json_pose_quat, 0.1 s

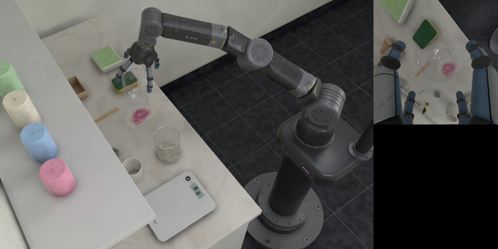R 523 -484 166, 22 -21 -95, 1 98 -21, 150, tips 0 -86 147, 86 0 147, 0 86 147, -86 0 147. Camera 901 442 1193, -31 -49 -81, -83 56 -2
{"arm": {"position": [0.523, -0.484, 0.166], "rotation": [0.112, -0.009, 0.988, -0.108], "gripper": 0.150, "thumb": [0.000, -0.086, 0.147], "index": [0.086, 0.000, 0.147], "middle": [0.000, 0.086, 0.147], "ring": [-0.086, 0.000, 0.147]}}

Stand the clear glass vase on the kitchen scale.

{"arm": {"position": [0.525, -0.490, 0.149], "rotation": [0.115, -0.008, 0.987, -0.110]}}
